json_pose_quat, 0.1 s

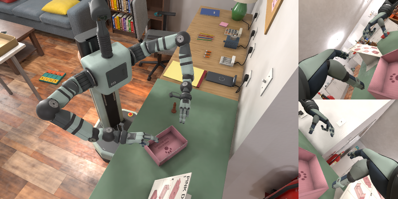R 560 -129 170, 55 46 -69, 53 45 72, 81, tips 13 -11 103, 20 89 104, 5 90 105, -8 34 56. L 576 86 174, 46 -56 -69, -45 53 -72, 81, tips 13 11 103, 20 -89 104, 5 -90 105, -8 -34 55. Base. Camera 910 -441 1043, -49 43 -76, 67 74 0
{"right": {"position": [0.560, -0.129, 0.170], "rotation": [0.166, 0.389, 0.834, 0.354], "gripper": 0.081, "thumb": [0.013, -0.011, 0.103], "index": [0.020, 0.089, 0.104], "middle": [0.005, 0.090, 0.105], "ring": [-0.008, 0.034, 0.056]}, "left": {"position": [0.576, 0.086, 0.174], "rotation": [0.131, -0.314, 0.865, -0.368], "gripper": 0.081, "thumb": [0.013, 0.011, 0.103], "index": [0.020, -0.089, 0.104], "middle": [0.005, -0.090, 0.105], "ring": [-0.008, -0.034, 0.055]}, "base": [0.000, 0.000, 0.000]}

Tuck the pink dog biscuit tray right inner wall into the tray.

{"right": {"position": [0.558, -0.130, 0.170], "thumb": [0.013, -0.011, 0.104]}, "left": {"position": [0.576, 0.085, 0.173], "thumb": [0.012, 0.011, 0.103], "ring": [-0.008, -0.034, 0.056]}}
